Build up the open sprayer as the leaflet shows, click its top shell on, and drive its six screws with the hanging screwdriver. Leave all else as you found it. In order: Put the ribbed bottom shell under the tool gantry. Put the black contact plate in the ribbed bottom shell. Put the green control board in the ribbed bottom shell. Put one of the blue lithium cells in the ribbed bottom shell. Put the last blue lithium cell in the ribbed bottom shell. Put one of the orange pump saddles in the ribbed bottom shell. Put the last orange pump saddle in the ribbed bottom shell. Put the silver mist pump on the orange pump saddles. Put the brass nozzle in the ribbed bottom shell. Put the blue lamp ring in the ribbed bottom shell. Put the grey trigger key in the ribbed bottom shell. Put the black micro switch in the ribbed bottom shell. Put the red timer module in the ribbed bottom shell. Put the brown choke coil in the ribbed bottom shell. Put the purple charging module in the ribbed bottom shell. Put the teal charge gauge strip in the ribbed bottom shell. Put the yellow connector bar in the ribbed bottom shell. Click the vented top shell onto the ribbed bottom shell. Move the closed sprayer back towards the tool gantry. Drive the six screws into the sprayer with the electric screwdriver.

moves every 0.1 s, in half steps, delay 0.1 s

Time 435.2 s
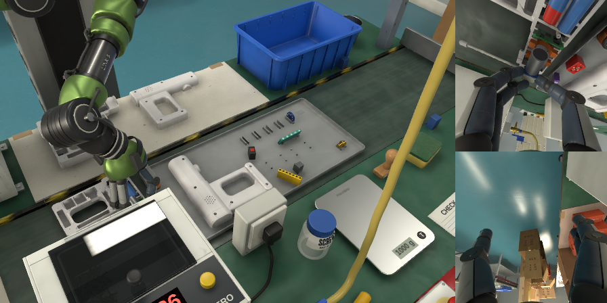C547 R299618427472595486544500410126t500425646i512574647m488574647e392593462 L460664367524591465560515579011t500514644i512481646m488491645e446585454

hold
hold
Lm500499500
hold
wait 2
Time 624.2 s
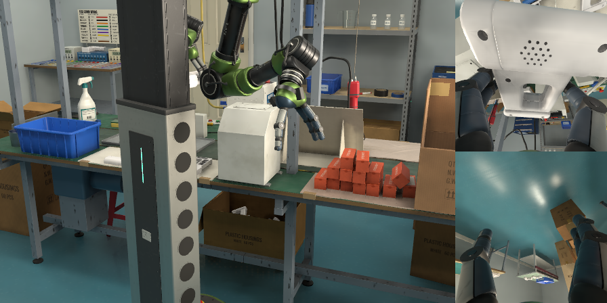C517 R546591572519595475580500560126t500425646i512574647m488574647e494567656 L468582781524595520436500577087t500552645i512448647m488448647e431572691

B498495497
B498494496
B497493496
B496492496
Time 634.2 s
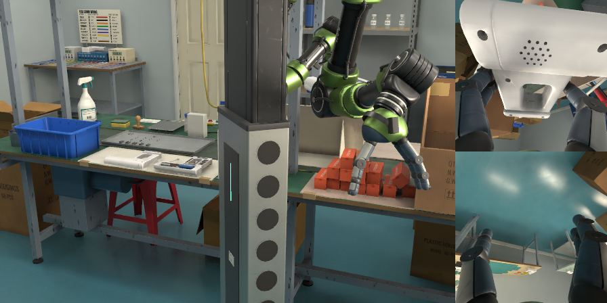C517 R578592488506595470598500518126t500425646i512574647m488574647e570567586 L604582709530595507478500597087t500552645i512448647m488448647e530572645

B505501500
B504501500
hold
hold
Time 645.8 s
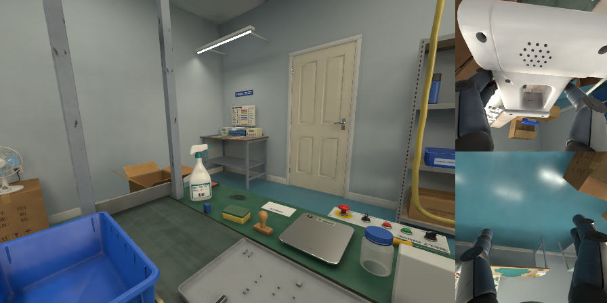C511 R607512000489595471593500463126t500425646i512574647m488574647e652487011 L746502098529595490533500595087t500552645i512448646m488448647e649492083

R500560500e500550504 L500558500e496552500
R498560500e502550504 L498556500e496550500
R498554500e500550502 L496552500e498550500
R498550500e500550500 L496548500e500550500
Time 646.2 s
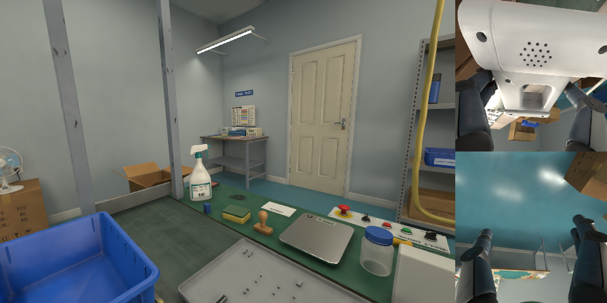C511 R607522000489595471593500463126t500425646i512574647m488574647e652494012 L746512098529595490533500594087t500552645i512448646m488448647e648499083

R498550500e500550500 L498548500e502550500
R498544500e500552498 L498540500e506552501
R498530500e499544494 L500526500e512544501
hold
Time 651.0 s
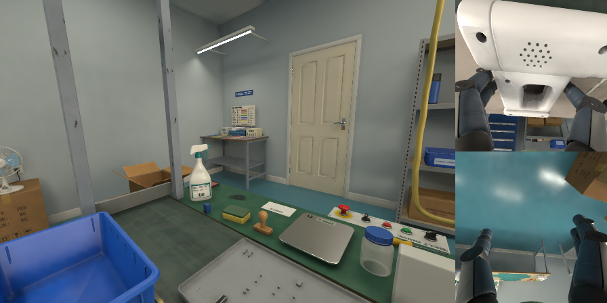C511 R607531000489595471593500463126t500425646i512574647m488574647e652506011 L774591169519596521427500569087t500552645i512448646m488448647e708502106

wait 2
L498502500500500500500t500484500i500512500m500513500
Lt500499500i500500501m500500501
Lt500501500i500499500m500499500
Lt500503500i500498500m500498500
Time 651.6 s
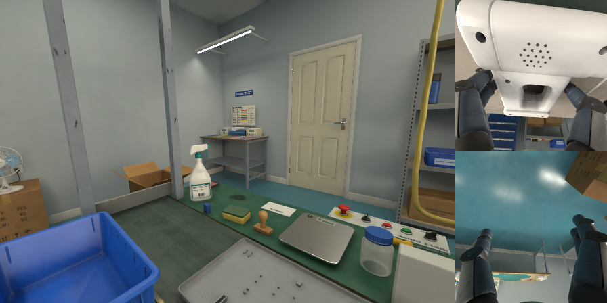C511 R607531000489595471593500463126t500425646i512574647m488574647e652506011 L774591169519596521427500569090t500553645i512446646m488446647e708501106

Lt500503500i500497500m500497500
Lt500508500i500492500m500493500
Lt500508500m500493500
Li500496500m500496500
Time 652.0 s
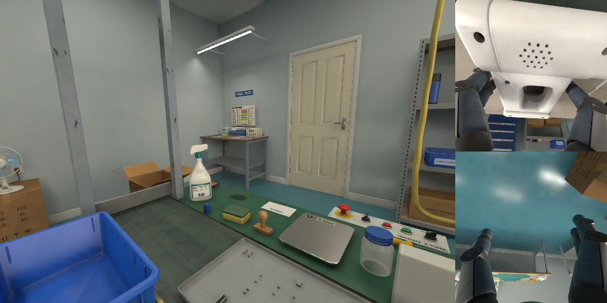C511 R607531000489595471593500463126t500425646i512574647m488574647e652506011 L774592169519596521427500569101t500559645i512441646m488441647e708501107

Lt500502500i500499501
hold
L498492498
L498480498
L498466498
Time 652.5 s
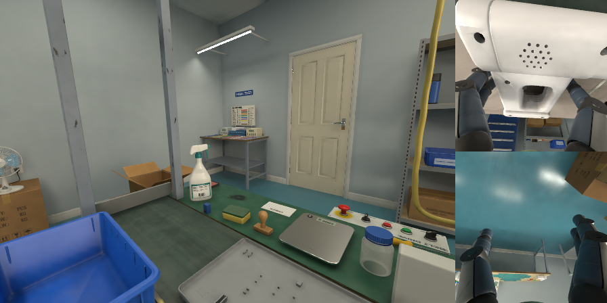C511 R607531000489595471593500463126t500425646i512574647m488574647e652506011 L774591169519596521427500569107t500563645i512438647m488439647e707502106

L498454500
L498450500
L498450500
R513506493504492498500 L501448494
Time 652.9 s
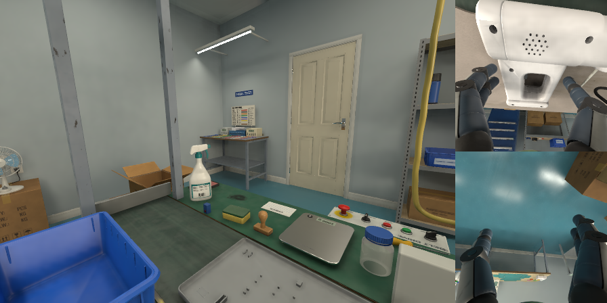C511 R607531000489595471593500463126t500425646i512574647m488574647e652506011 L773585169519596521427500569107t500563645i512438647m488439647e705503105

R542512487513480495500 L502446486
R573518480519464494500 L499448470500506500500
R597520475525452493500 L492454449502514498500
R610520474525442495500 L476458429502522498500
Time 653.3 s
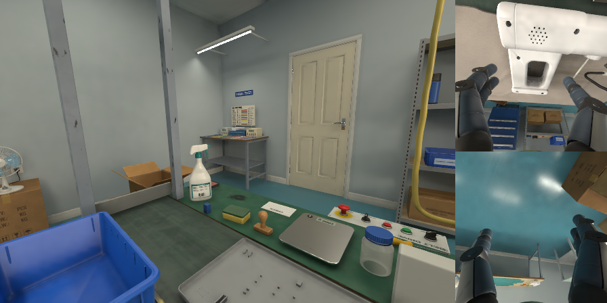C511 R616533000494597477597500476126t500425646i512574647m488574647e645507010 L774575166519596520429500570107t500563645i512438647m488439647e700506101

R617518475525438497500 L460458421502524496500
R621514481520436498500 L451454418503526494500
R622512489518436500500 L443448417501526494500
R621510499514434502500 L439440415501528494500
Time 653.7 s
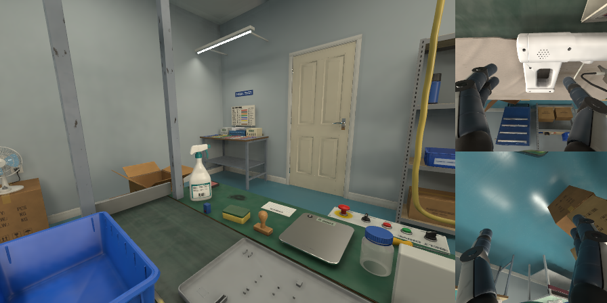C511 R634535000500599489600500508126t500425646i512574647m488574647e637508005 L769569154524595519438500578107t500563645i512438647m488439647e688510093

R620508507512434503500 L437434411501532494500
R619508517508432505500 L440428407503534494500
R614508527506432505500 L444424403502536496500
R609508534504432502500 L449424400502540498500
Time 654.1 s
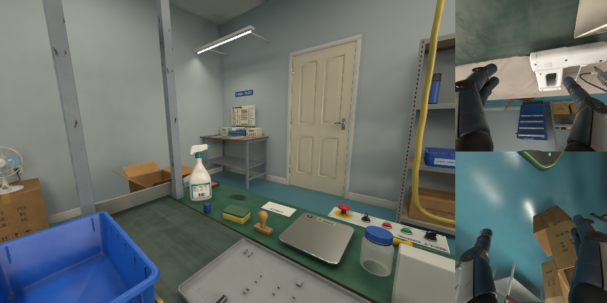C511 R655537000500600497589502546126t500425646i512574647m488574647e629509000 L758558139530594515453501588107t500563645i512438647m488439647e669513084

R602508543502434500500 L451426398502542500500
R593510551498434500500 L451430394504546502500
R582512559496432498500 L452436390506550505500
R569514566495432493500 L450446390505556507500
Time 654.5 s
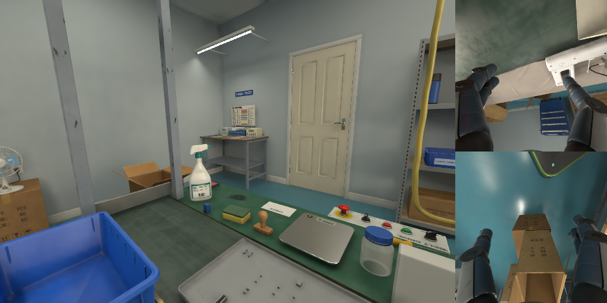C511 R676539000498600497559504580126t500425646i512574647m488574647e621509000 L748543118533594509480498598107t500563645i512438647m488439647e649511081

R557514571495434489500 L447458394505558509500
R540514575496436483500 L441474401503560510500
R521512579498438478500 L432490408503562510500
R499506580501444470500 L420506421501558510500
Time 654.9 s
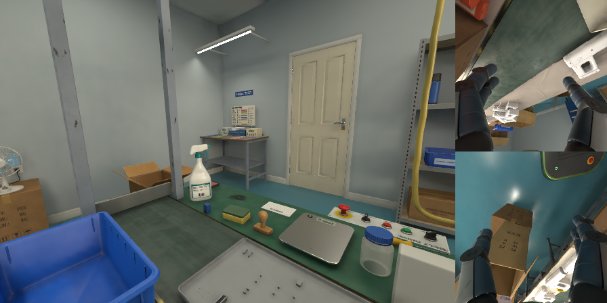C511 R685541000504600494528505596126t500425646i512574647m488574647e611507000 L740536102531595502510494599107t500563645i512438647m488439647e638508084

R479494576506454466500 L411518436497554508500
R475488562507468469500 L411524454493544507500
R482490536 L419522467489532505500
L440516479492520503500
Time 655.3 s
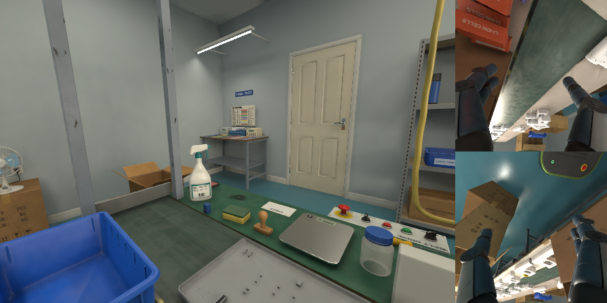C511 R684541000523597499498501600126t500425646i512574647m488574647e587494000 L723539089524597492544497590107t500563645i512438647m488439647e616496093

L469510489494510501500
hold
L500502498
hold
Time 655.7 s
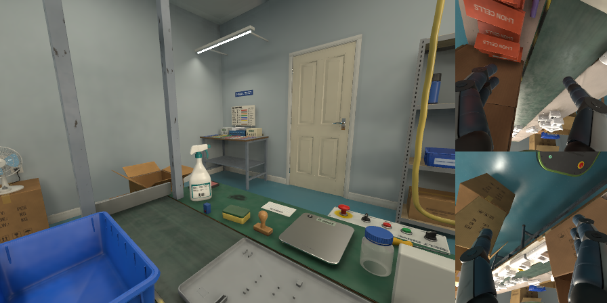C511 R684541000525597500497500600126t500425646i512574647m488574647e587493000 L717540087523597487550500587107t500563645i512438647m488439647e611493094

hold
hold
hold
R502500500 L504500500
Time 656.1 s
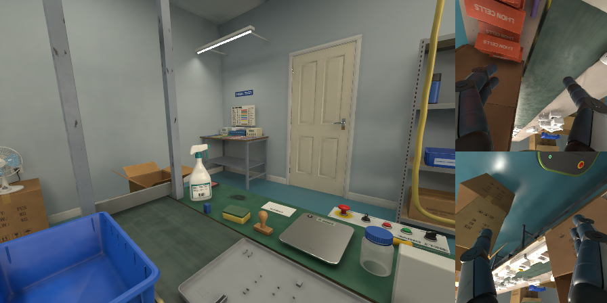C511 R684541000526597500497500600126t500425646i512574647m488574647e587493000 L717541087523597487550500587107t500563645i512438647m488439647e611493094

R504500500
hold
hold
hold
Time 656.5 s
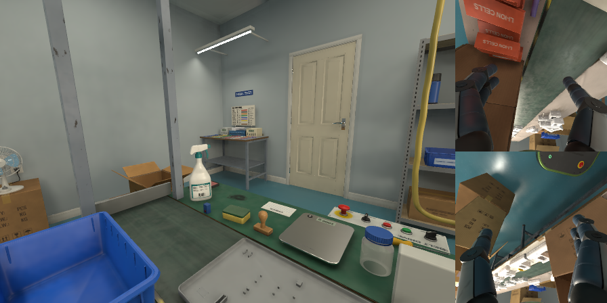C511 R684541000526597501497500600126t500425646i512574647m488574647e587493000 L718541087523597487550500587107t500563645i512438647m488439647e612493094

hold
B496497501
B488490504
L498500498 B479482507
B470476510
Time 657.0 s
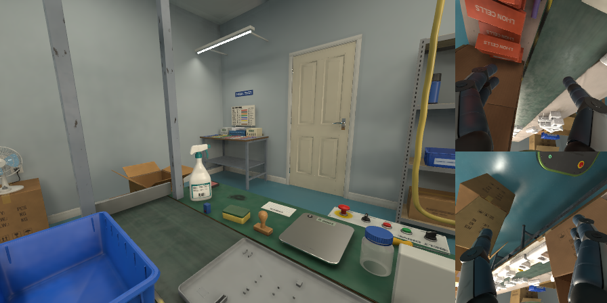C511 R683541000525597500496501600126t500425646i512574647m488574647e584493000 L716541087522597487549500587107t500563645i512438647m488439647e609493092

B463470512
B457465513
B453462515
B450460516
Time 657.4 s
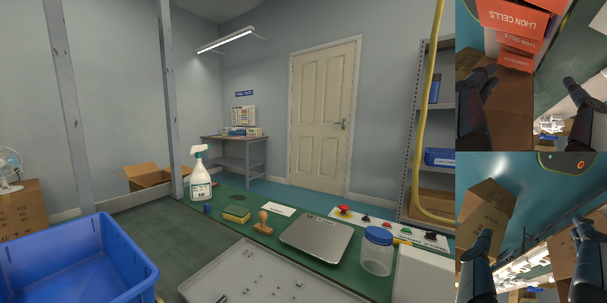C511 R667541000525597501493500600126t500425646i512574647m488574647e568493000 L695541081523597488547500589107t500563645i512438647m488439647e589493083

B449458517
R500500500 B449457517
B451459516
B454462515
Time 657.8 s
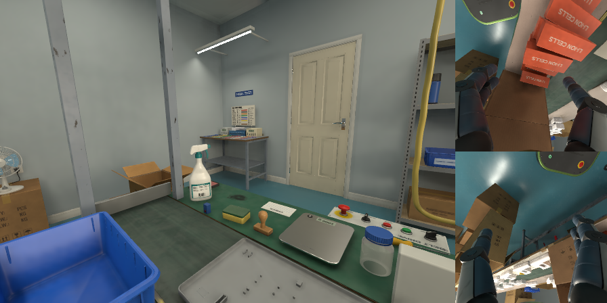C511 R643541000525597503487500599126t500425646i512574647m488574647e540493000 L664541070524597489541500591107t500563645i512438647m488439647e555493064

B459466514
B464471512
B471477509
B479483507
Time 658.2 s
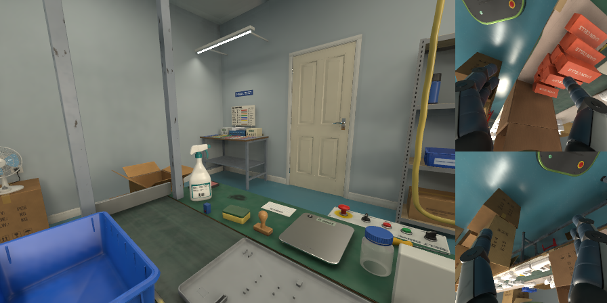C511 R628541000526597504484500599126t500425646i512574647m488574647e527493000 L644540062525596490538500592107t500563645i512438647m488439647e539493055

B489490504
B496497503
B496501507
B491501517
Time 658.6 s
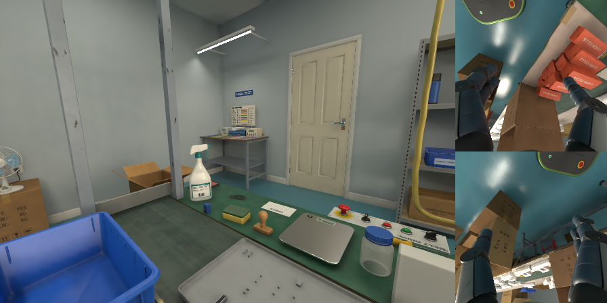C511 R624541000525597505482500598126t500425646i512574647m488574647e522493000 L637541059525597491537500593107t500563645i512438647m488439647e531493050

B485500529
B480500539
B475500548
B471500556
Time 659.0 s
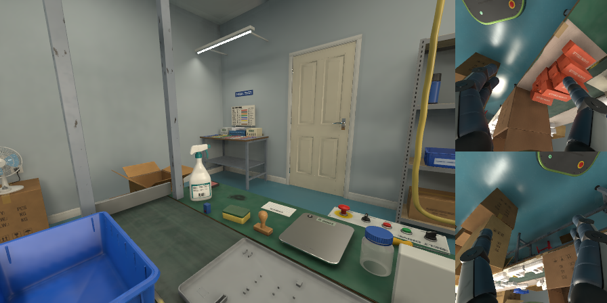C511 R625541000524597506475500597126t500425646i512574647m488574647e520493000 L627541066525597492529500596107t500563645i512438647m488439647e522493048

B468499563
B465499569
B463499574
B461499578
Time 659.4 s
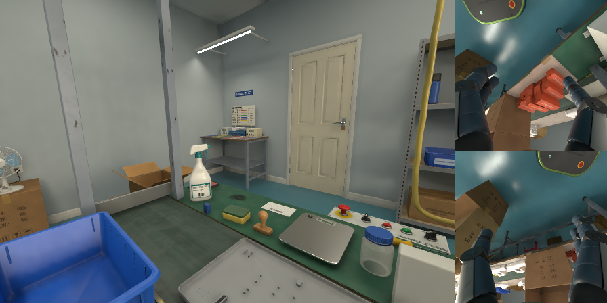C511 R622541000523597511457500590126t500425646i512574647m488574647e517493000 L599541076526597497511500599107t500563645i512438647m488439647e499493040

B459499580
B459499580
B460499579
B461499577
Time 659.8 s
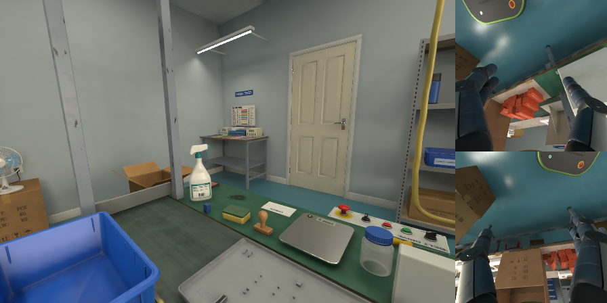C511 R615541000520597516435500576126t500425646i512574647m488574647e514493000 L556541083526596504484500599107t500563645i512438647m488439647e467493019

B463499573
B466499567
B469500560
B473500553
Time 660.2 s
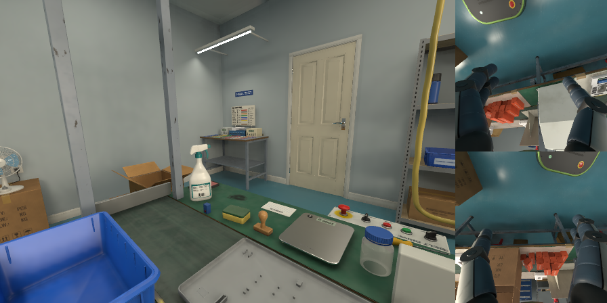C511 R608541000516597520422500562126t500425646i512574647m488574647e515493000 L526541080525596509466500594107t500563645i512438647m488439647e453493003

B478500545
B483500535
B487501525
B492500514
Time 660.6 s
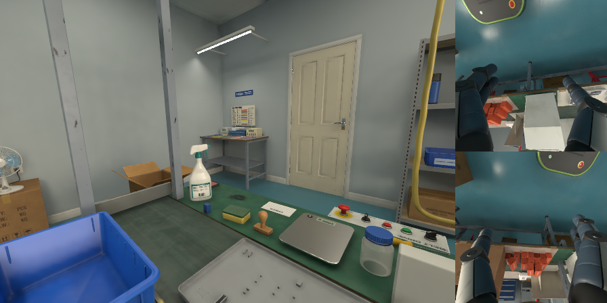C511 R601541000513597522413500550126t500425646i512574647m488574647e516493000 L503541074523596513452500588107t500563645i512438647m488439647e442493000

B498501506
B502503506
B505507513
B508511521
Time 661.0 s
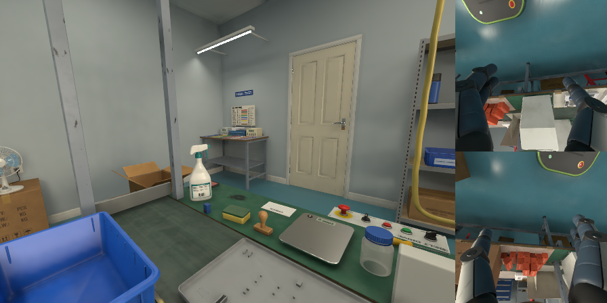C511 R600541000512597523412500547126t500425646i512574647m488574647e517493000 L500541074523597513450500586107t500563645i512438647m488439647e441493000

B510515528
B512519536
B515523543
B517527550
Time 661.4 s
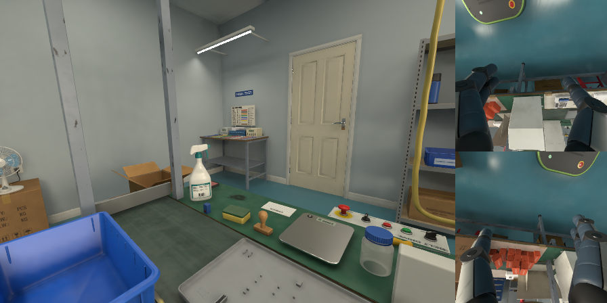C511 R599541000510597523408500540126t500425646i512574647m488574647e520493000 L491541081521597515443500582107t500563645i512438647m488439647e439493000

B518530556
B520533562
B522536567
B523538572
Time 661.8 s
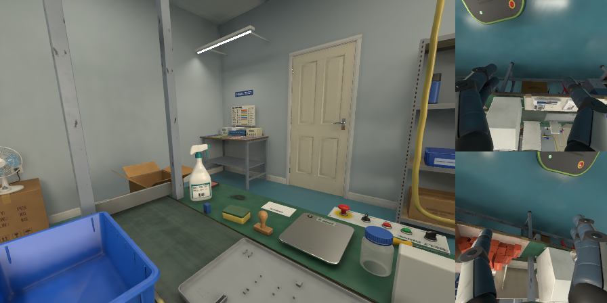C511 R591541022506597525403500525126t500425646i512574647m488574647e525493000 L470541091519597518430500572107t500563645i512438647m488439647e434493000

B524540576
B525542578
B526544580
B526545583
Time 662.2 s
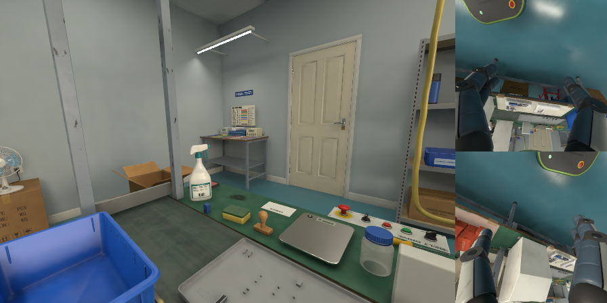C511 R573541059501597525400500502126t500425646i512574647m488574647e527493000 L439541100514597522416500554107t500563645i512438647m488439647e427493000

B526545584
B526545584
B526545583
B526544582
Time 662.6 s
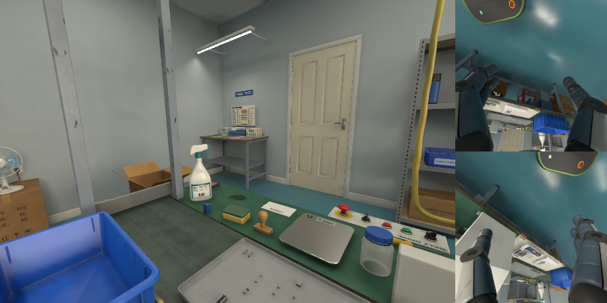C511 R543541096494597525403500477126t500425646i512574647m488574647e522493000 L404541102508597525405500532107t500563645i512438647m488439647e418493000

B525543579
B524541576
B523539573
B522537569
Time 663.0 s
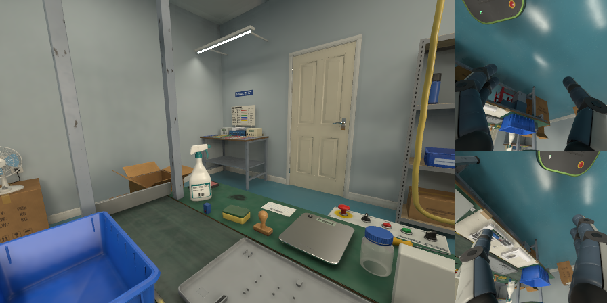C511 R507541122489597523411500455126t500425646i512574647m488574647e512493016 L370541095502597526400500508107t500563645i512438647m488439647e409493000

B521534564
B519531559
B517528553
B515525546
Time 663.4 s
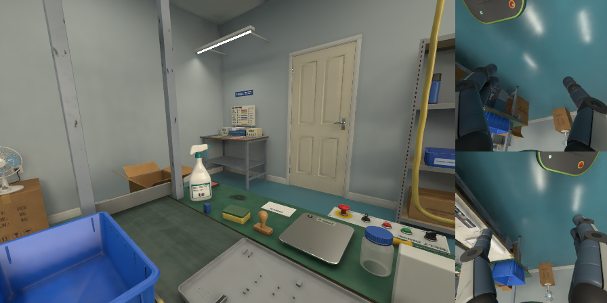C511 R470541137484597520423500436126t500425646i512574647m488574647e496493037 L342541081497597526401500487107t500563645i512438647m488439647e401493000

B513521539
B511516532
B509512525
B506509517
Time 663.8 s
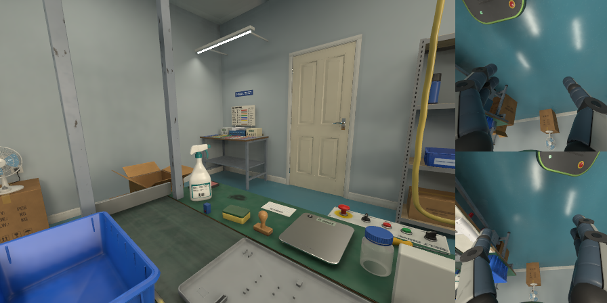C511 R451541142482597518430500429126t500425646i512574647m488574647e489493043 L330541073494597525403500476107t500563645i512438647m488439647e399493000

B503505509
hold
hold
hold
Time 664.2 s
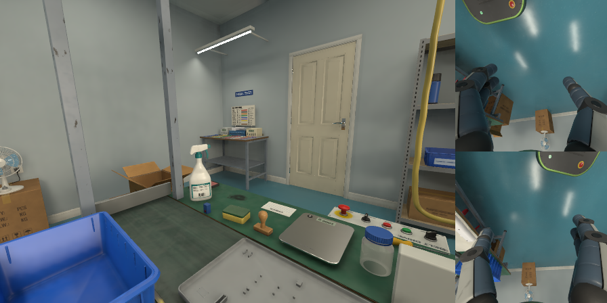C511 R445541143482597517432500427126t500425646i512574647m488574647e487493046 L326541070493597525404500473107t500563645i512438647m488439647e398493000

hold
hold
hold
B501500500
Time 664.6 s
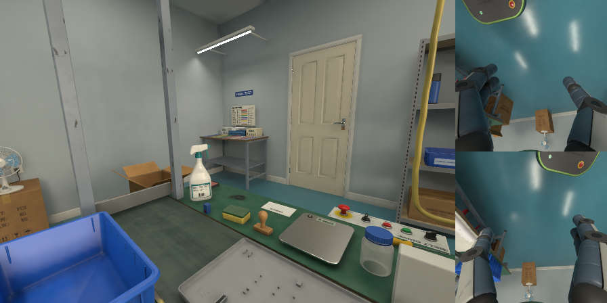C511 R446541143481597518432500427126t500425646i512574647m488574647e487493046 L327541070493597525404500473107t500563645i512438647m488439647e398493000

B505500500
B510500501
B515500501
B520500502
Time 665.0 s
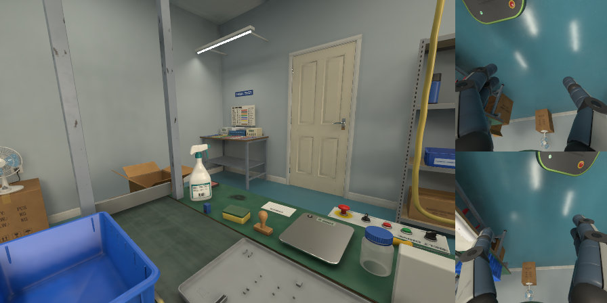C511 R445541145481597518432500427126t500425646i512574647m488574647e485493049 L326541072493596525404500473107t500563645i512438647m488439647e396493000

B526501502
B531501502
B535500503
B539500503
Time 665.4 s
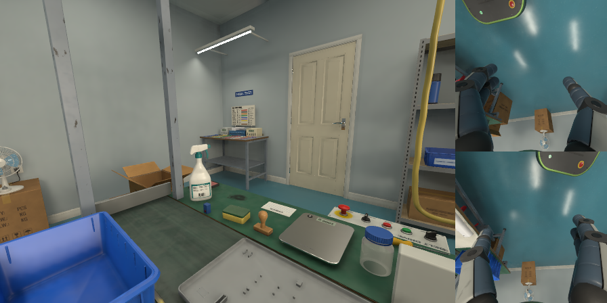C511 R438541153481597518433500426126t500425646i512574647m488574647e480493057 L320541080493596525404500473107t500563645i512438647m488439647e391493002

B544501503
B548501504
B552501505
B556501505
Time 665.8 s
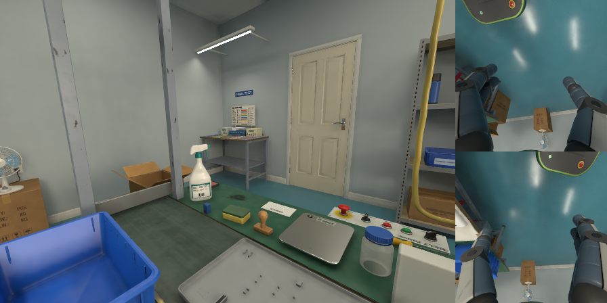C511 R426541172481597517433500425126t500425646i512574647m488574647e467493078 L308541097492596525404500471107t500563645i512438647m488439647e379493022

B559501504
B562501504
B565501505
B567501506
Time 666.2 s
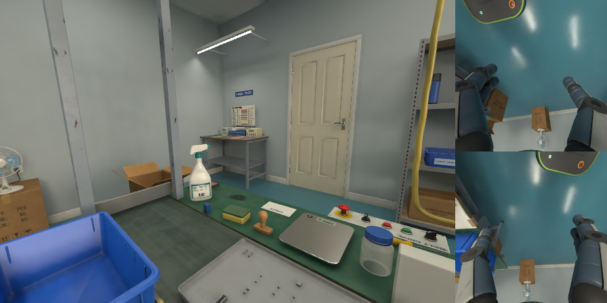C511 R412541191481597517434500425126t500425646i512574647m488574647e456493095 L295541114492597525404500470107t500563645i512438647m488439647e368493038

B569501506
B571501506
B572501505
B573501505
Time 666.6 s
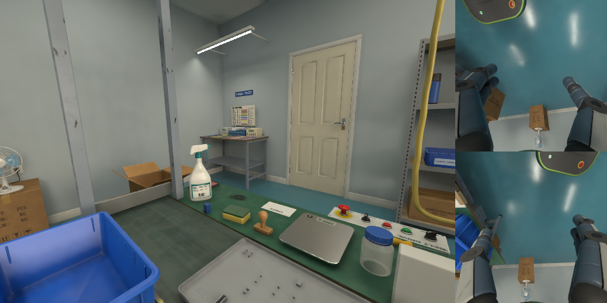C511 R391541219481597517436500423126t500425646i512574647m488574647e435493128 L276541140492597525405500468107t500563645i512438647m488439647e348493068

B574501506
B575502506
B574502506
B573501506
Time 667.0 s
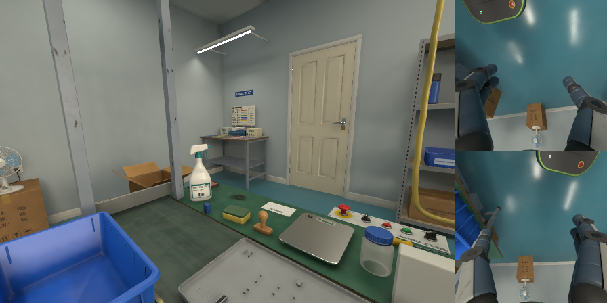C511 R371541246480597516437500422126t500425646i512574647m488574647e416493155 L257541165491597525406500467107t500563645i512438647m488439647e331493094

B573501506
B572501505
B570501505
B567501506
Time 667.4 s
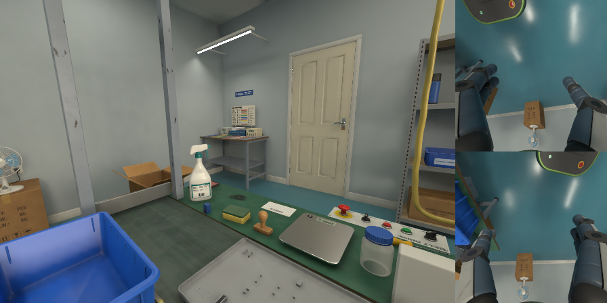C511 R353541268480597516438500421126t500425646i512574647m488574647e402493175 L240541186491597524406500465107t500563645i512438647m488439647e317493113

B565501506
B563501505
B560501504
B557501504
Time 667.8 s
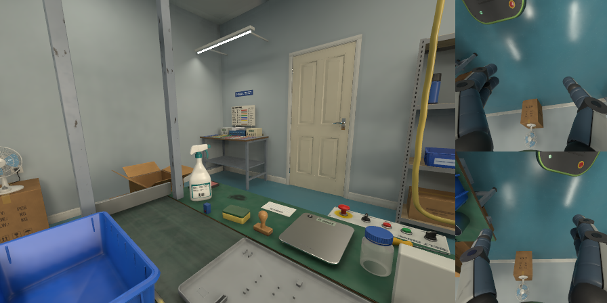C511 R332541294480597515440500420126t500425646i512574647m488574647e380493204 L221541210491597524407500464107t500563645i512438647m488439647e297493140

B553501504
B549501504
B545501504
B541500503
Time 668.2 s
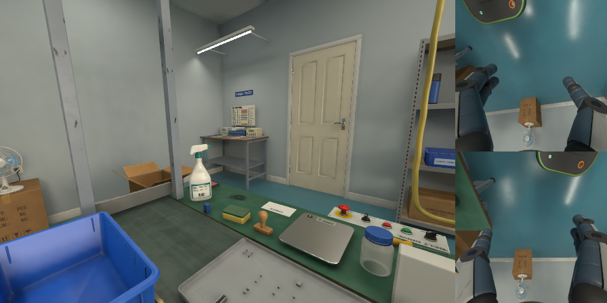C511 R318541310480597515441500420126t500425646i512574647m488574647e370493218 L208541225490597524407500463107t500563645i512438647m488439647e287493154

B537500503
B532500503
B527501502
B522501501
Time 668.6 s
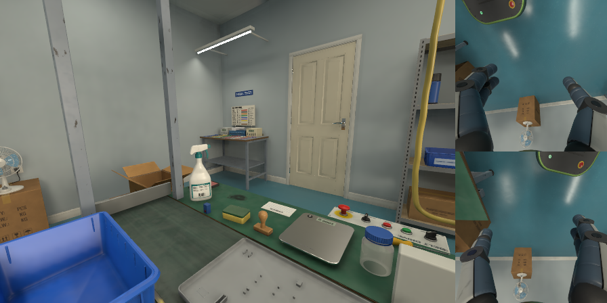C511 R306541324480597515441500419126t500425646i512574647m488574647e358493233 L197541237490597524408500462107t500563645i512438647m488439647e276493168

B517500501
B511500501
B506500501
B503500500
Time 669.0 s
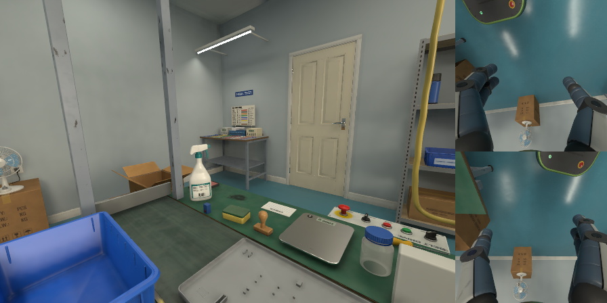C511 R302541329480597515442500419126t500425646i512574647m488574647e355493237 L193541242490597524408500462107t500563645i512438647m488439647e273493172

B504500499
B508501497
B513501496
B518502495
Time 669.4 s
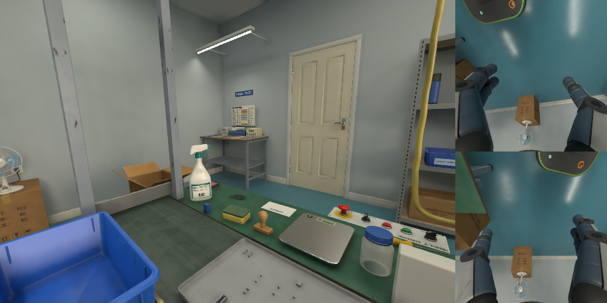C511 R302541330479597515441500419126t500425646i512574647m488574647e353493239 L192540243490596524408500462107t500563645i512438647m488439647e271493174

B523502493
B527502492
B531502490
B535503489
